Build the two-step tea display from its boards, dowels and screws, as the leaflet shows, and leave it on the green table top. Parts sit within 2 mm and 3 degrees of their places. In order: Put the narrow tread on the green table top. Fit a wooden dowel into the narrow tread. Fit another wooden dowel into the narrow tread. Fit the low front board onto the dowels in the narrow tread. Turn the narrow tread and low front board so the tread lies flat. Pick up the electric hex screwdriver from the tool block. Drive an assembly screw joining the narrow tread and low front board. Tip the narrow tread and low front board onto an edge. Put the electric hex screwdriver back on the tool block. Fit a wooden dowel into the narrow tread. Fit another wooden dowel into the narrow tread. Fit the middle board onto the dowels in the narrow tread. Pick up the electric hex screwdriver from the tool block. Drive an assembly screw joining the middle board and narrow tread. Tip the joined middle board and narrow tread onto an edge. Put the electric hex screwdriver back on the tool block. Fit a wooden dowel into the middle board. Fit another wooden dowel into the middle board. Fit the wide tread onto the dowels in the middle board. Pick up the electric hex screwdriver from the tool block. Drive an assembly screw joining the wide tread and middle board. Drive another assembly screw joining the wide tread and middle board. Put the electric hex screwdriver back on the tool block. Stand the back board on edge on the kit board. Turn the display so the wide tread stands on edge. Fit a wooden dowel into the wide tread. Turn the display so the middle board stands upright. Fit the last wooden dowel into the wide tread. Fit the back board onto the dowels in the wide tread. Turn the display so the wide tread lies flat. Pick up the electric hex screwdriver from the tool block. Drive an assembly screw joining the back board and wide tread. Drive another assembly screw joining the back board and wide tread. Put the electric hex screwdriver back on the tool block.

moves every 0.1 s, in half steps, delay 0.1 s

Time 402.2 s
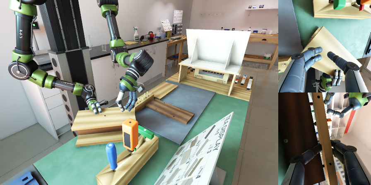C527 R448607398545478414488402518008t500487644i512512646m488512646e347559437 L483594392484597484431478432012t500515645i512486647m488486647e467554491

R500498502
R500502502
hold
hold
R501496504498500500500
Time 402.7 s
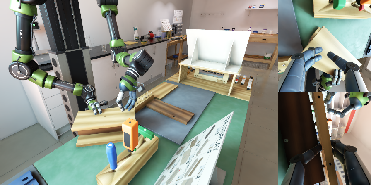C527 R448607398545478414487402518008t500487644i512512646m488512646e347559438 L483594392484597484431478432012t500515645i512486647m488486647e467554491

hold
hold
R500496502
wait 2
L495510505495512505500
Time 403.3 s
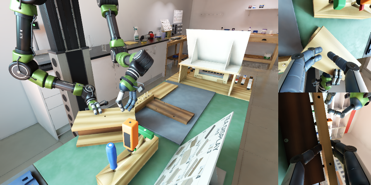C527 R448607398545478414488402518008t500487644i512512646m488512646e347559437 L483594392484597484431478432012t500515645i512486647m488486647e467554491

R499496504498498500500 L491520507490522511500
R499496504500498502500 L491528509490528513500
R499496504504498503500 L493526509490524513500
R500494502507500505500 L495520507
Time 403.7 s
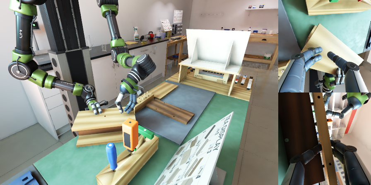C527 R448607399546479414489402517008t500487644i512512646m488512646e347559437 L481597393476596482424470442013t500516645i512486647m488486647e469554490

R500494502507500505500 L497514506
R499494504507500505500 L497510504
R499494504507500505500 L499508504500502500500
L499506504
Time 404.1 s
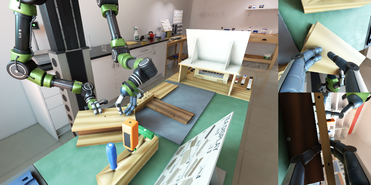C527 R448607399547486413492401512008t500487644i512512646m488512646e345558437 L481600393473594481423467446012t500516645i512486647m488486647e470553490

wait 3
Lm500498501
Li500498501
hold
Lm500497501
Li500497501
R500496502500500500500 L498504502
R500498502502500502500 L498512502
R500498502506500503500 L498520502m500497501
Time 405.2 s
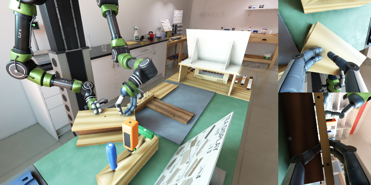C527 R448607399547489413494401509008t500487644i512511646m488512645e344558438 L481601393473595482422467446012t500516645i512486646m488486646e470553490

R500500502507500505500 L498528502
R500500502509500505500 L498532502i500496502m500496502
R500500502509500505500 L498530502m500494503
R500500502509500505500 L496522501i500493504
